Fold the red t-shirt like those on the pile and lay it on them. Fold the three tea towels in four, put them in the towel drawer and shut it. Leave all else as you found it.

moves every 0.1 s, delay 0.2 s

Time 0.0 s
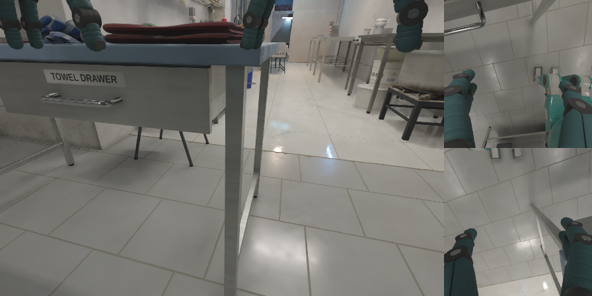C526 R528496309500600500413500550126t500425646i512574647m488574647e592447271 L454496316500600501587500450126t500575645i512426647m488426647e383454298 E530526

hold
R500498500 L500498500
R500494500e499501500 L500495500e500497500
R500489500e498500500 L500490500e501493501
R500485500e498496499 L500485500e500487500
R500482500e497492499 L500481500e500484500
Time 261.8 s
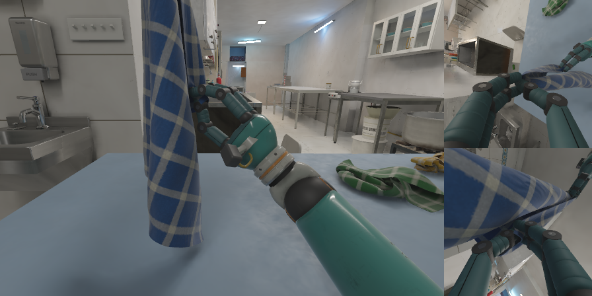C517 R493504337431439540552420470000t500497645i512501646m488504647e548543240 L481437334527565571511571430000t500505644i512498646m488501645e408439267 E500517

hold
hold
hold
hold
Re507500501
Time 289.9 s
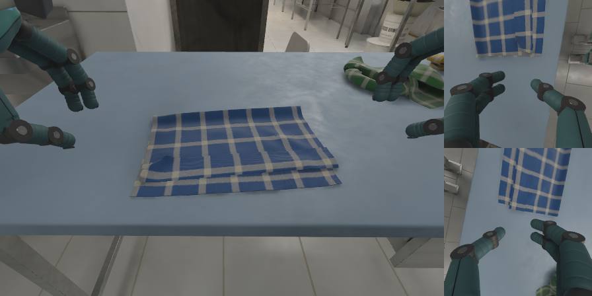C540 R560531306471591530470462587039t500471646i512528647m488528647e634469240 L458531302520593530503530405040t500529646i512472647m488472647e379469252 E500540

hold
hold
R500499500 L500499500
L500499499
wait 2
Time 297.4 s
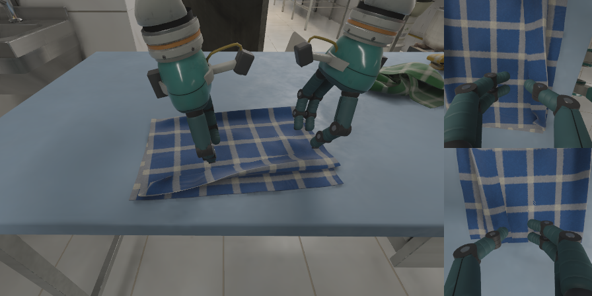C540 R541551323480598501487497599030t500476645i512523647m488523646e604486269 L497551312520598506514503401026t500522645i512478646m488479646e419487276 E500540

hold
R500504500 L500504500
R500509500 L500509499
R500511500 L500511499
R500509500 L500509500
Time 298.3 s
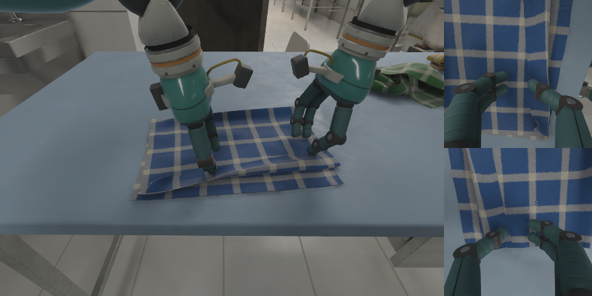C540 R541555323480598501487497599030t500476645i512523647m488523646e603488268 L497555312520598506514503401029t500524645i512477646m488478646e419489276 E500540

R501501497t500493500i500504500m500507501 L501502497t500507501m500492501
R501501497t500492501i500504500m500508501 L500501496t500508501i500495500m500491501
R501501496499500500500t500490501i500505500m500510501 L500501496499500500500t500510501i500495500m500490501
R501501496t500491501i500505500m500510501 L500502496t500510500m500490501
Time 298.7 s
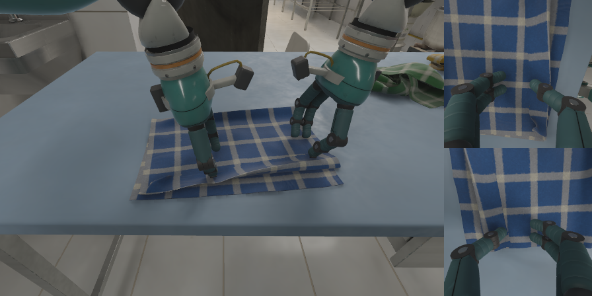C540 R541555322480598501487497599037t500472645i512527647m488527646e604488268 L498555311520598506514503401037t500527645i512473646m488474646e419489276 E500540

R501501497t500490500i500505500m500511500 L500502497t500510500i500495500m500489501
R501501497t500491499i500505500m500511500 L500502497t500511500i500495500m500488501
R501501497t500491499i500505500m500512500 L500501496t500511500i500494500m500486500
R501501498t500491499i500507500m500512500 L500502497t500510500i500495500m500486500
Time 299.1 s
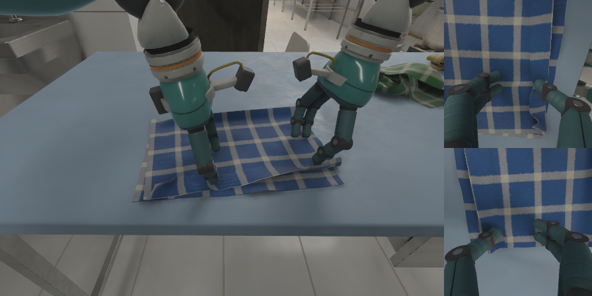C540 R541555320480598500487498599055t500462646i512533647m488535646e605488267 L498555309520598505514503401053t500537645i512467646m488467646e419489276 E500540

R501501498t500493500m500511500 L500502497t500509500i500495500m500486500
R501501497t500492500i500507500m500511500 L500501497t500509500i500493501m500486500
R501501496 L500501497499500500500m500488500e500497501
R501501497t500493500i500506500m500509500 L500501498t500501500i500494500m500490499
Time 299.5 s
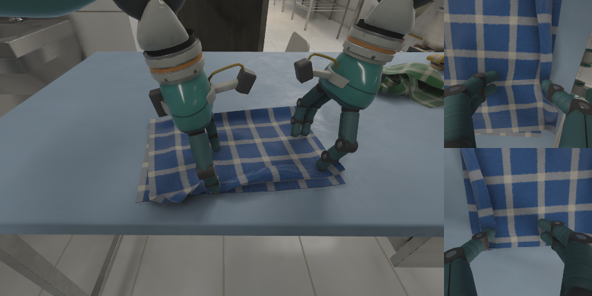C540 R541555319480598500487497599071t500454645i512539647m488545646e606488267 L498555308520598505514503401070t500547645i512462646m488457646e418490275 E500540

R501501497t500496500m500505500 L500501498t500497500
R500500497t500495500i500506500m500506500 L500501497t500499500i500494499m500494499
R500500497499500500500i500504500m500504500 L500500497m500497500
R501500497i500506500m500505500 L500500497t500504501i500494500m500497501
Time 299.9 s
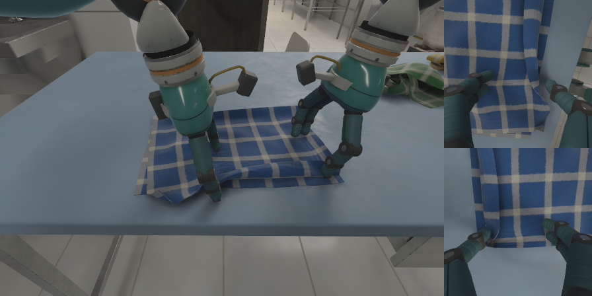C540 R542555317480598500487497599085t500447645i512545647m488553646e607488266 L498555307520598505514502401084t500551645i512455647m488445646e418489275 E500540

R501500497t500501501m500503500e502496499 L500500497t500503500m500500501
R501501497t500499501i500506500m500504500 L500500496t500505500i500495500m500502501
R500500497m500502500 L500501496i500496500m500503501
R500501496t500496500i500505500m500501500 L501501497t500505500i500495500m500501501
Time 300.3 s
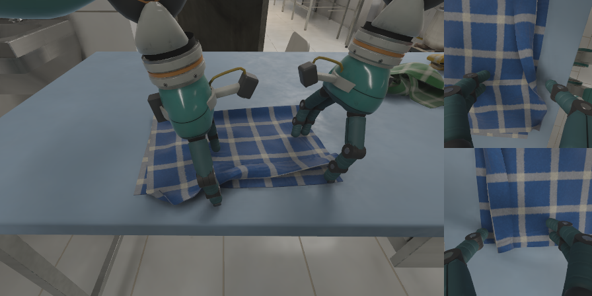C540 R542555316480598499487498599094t500444645i512551647m488559646e607487266 L498555305520598505514502401091t500553646i512449647m488440646e418489275 E500540

R500500497i500504500m500498501 L501501497t500504500i500495500m500500501
R500500497t500496500i500505500m500500501 L501501496t500504500i500496500
R500500497t500496500i500504500m500501501 L500500496t500505500i500495500m500498500
R500501497t500496500i500504500m500502500 L500500497
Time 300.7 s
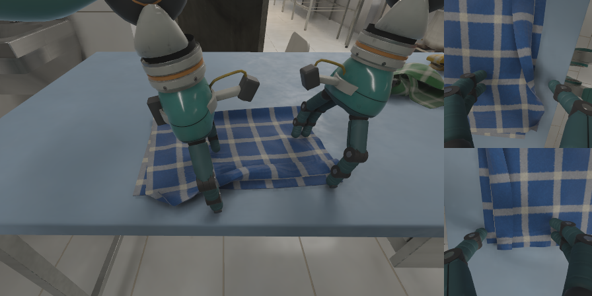C540 R542555315480598499487498599100t500441646i512557647m488561646e608487265 L498555304520598505514502401099t500558646i512443647m488440647e418489275 E500540

R501501496t500496500i500505500m500503500 L501501497t500505500i500495500m500496500
R501500496t500497500m500503500 L501501496t500503500i500497500
R501500497t500495500i500505500m500505500 L501500496t500505500i500495500m500494500
R500500497t500497500 L500500497499500500500t500503500i500497500m500496500
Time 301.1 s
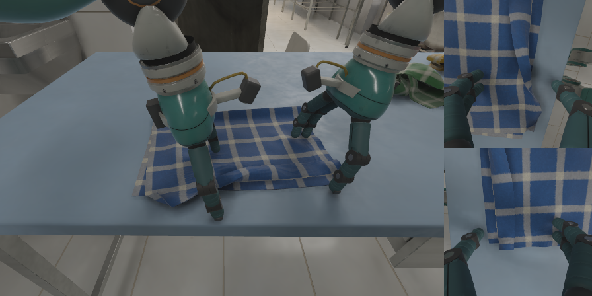C540 R542555313480598499487498599109t500436646i512562647m488564647e609487264 L499555302520598505514502401108t500563646i512438647m488437646e417490275 E500540

R500500497t500495500i500505500m500504500 L500500497t500506500i500494500m500493500
R500500497m500502500 L501500497t500504500
hold
hold
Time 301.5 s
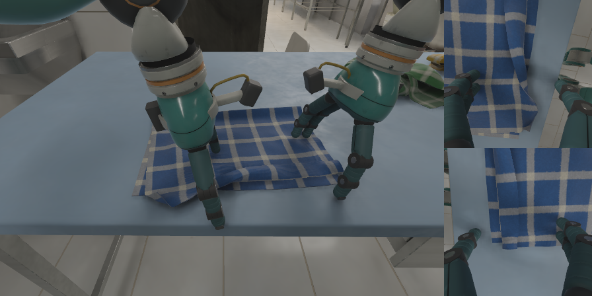C540 R542555312480598499487498599120t500431646i512568647m488569646e610487264 L499555301520598504514502401120t500569646i512433647m488430646e417490275 E500540

hold
Lm500501500
Lm500502500
Lm500502500
Lm500502501
Lm500502501
R500499500 L500500500m500503501
R500493500 L500496500
R501486500 L499491500m500503500
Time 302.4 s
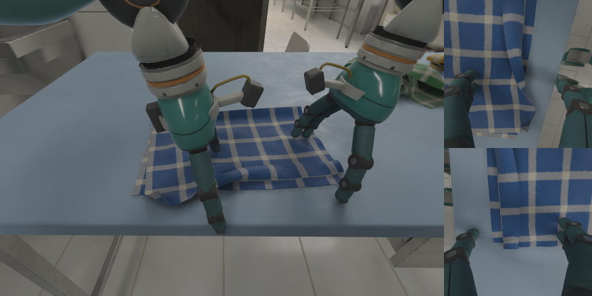C540 R542555311480598499487498599124t500429646i512570647m488570646e610487264 L499555300520598504514501401125t500571645i512430647m488428647e417490274 E500540

R501483500 L500489500m500501500
R498484500 L499489498m500499500
R489488505502501502500 L492492491499501499500
R479491509505503503500 L485496483498501499500
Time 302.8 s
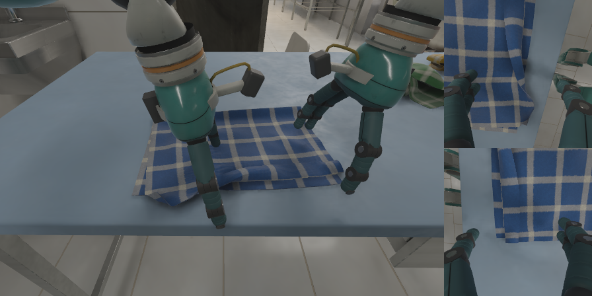C540 R543549311480598499487498599124t500429646i512570647m488570646e611485264 L499552300520598504514501401124t500571645i512430647m488431647e417488275 E500540

R473492511506504504500 L482499479497500498500
R472492511507503504500 L482498479
R474493511507503503500 L482498478498500499500
R474493511506504504500 L482498478497500498500
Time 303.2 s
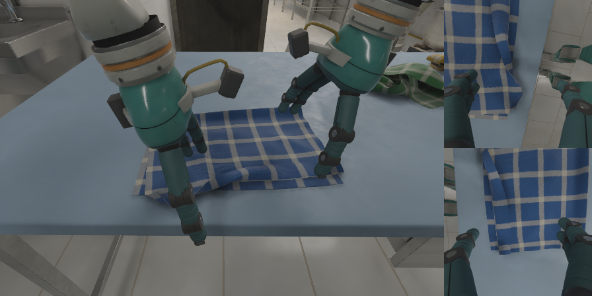C540 R533545315476597507491491599124t500429646i512570647m488570646e608485266 L493550293522598501513498401124t500571646i512430647m488430647e410488272 E500540

R474493511506504504500 L482499479497500498500
R473494511506503503500e485500509 L483499481498501499500
R471499507504502502500e481501511 L489502488
R469505504 L496505496499500500500
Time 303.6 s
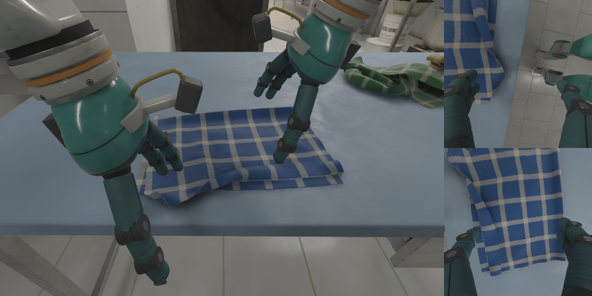C540 R521542320472594518497481598124t500429646i512570647m488570646e602486269 L485549283524597498513495401124t500571646i512430647m488430647e399488266 E500540

R468508503 L500507500
R468507503 L501507501
R468508502 L501507500
R470507501 L500506500
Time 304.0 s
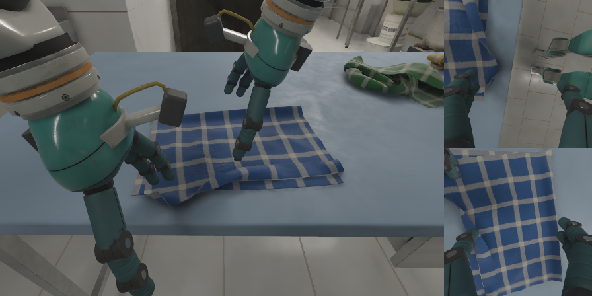C540 R508544322471594520499479598124t500429646i512570647m488570646e592488274 L483551281524597497513494401124t500571646i512430647m488430647e396488264 E500540

R482508500 L500505500
R495510499 L500504500
R501511499 L500503500e500498500
R501510498 L500502500e499497501
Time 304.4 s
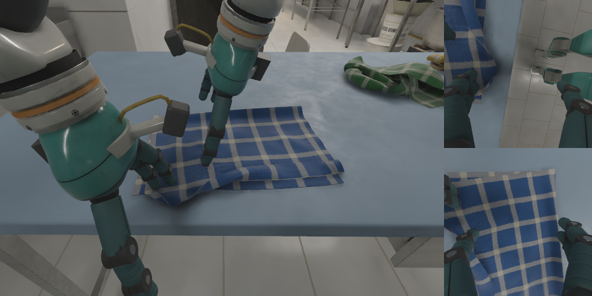C540 R498547323471594520499478598124t500429646i512570647m488570646e581490277 L483553281525597497512494401124t500571646i512430647m488430647e397489264 E500540

R503506496 Lm500501500
R507503492
R510499491 Lm500501500
R510500491 L500501500
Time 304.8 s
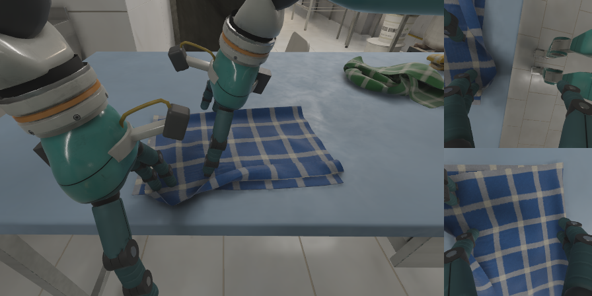C540 R499551322471594520499478598124t500429646i512570647m488570646e582492276 L483554281524597498512495401124t500571646i512430647m488429647e397489264 E500540

R509500491
R510500492 Lm500501500
R513500495
R516500498
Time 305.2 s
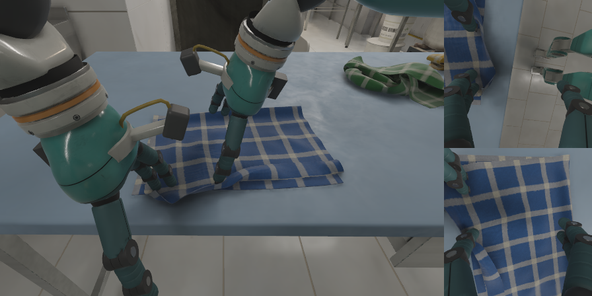C540 R503551317471593520499478598124t500429646i512570647m488570646e587493274 L483554281524597498512495401124t500571646i512430647m488430646e397489264 E500540

R517500500e515495496
R517500500
R517500500
R516500500 Lm500502501
